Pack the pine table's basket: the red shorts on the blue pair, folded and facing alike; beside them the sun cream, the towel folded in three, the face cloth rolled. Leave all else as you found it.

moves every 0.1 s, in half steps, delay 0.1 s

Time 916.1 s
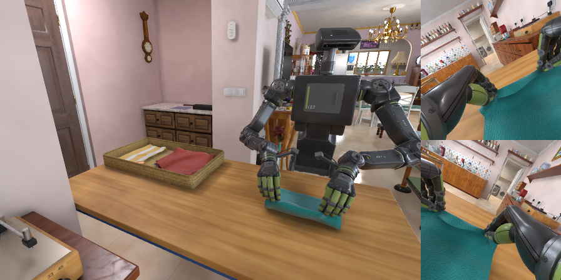C518 R560607409504584446464451421000t515540625i522547625m503550627r487546621l473549609e557587530 L592606392453584472544550575000t516460624i522452625m504449626r488453622l473451610e701578440

R494520492 L496520492
R500504498496500500500
hold
hold
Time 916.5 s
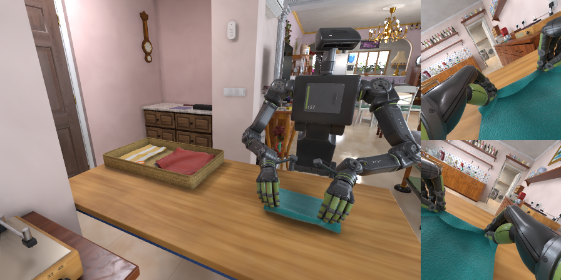C518 R559611407503582442465447423000t515540625i522547625m503550627r487546621l473549609e560589530 L591610390452582469543553573000t516460624i522452625m504449626r488453622l473451610e699581443

hold
hold
hold
hold
L502496500
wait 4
R502500502496506502500 L498502496494506504500
R502504504492512506500 L496506490490512506500
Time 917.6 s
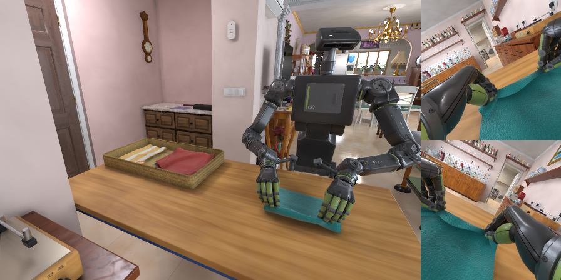C518 R559611407503582442465447423000t515540625i522547625m503550627r487546621l473549609e561589530 L591610390452582469543553573000t516460624i522452625m504449626r488453622l473451610e699581443

R504504506490512506500 L496506490490514506500
R504504506490512506500 L498504492490512506500
R504506506490508506500 L500506498490508506500
R504508506490504506500 L502508504492504506500
